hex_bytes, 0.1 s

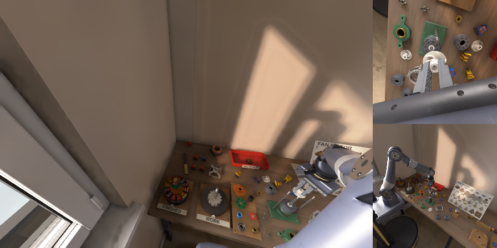R 502 551 268, 0 100 1, -33 -1 94, 15. Base. Camera 764, 0 59 81, 100 0 0

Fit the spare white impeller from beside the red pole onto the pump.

8017E081B800800800FFF800800800
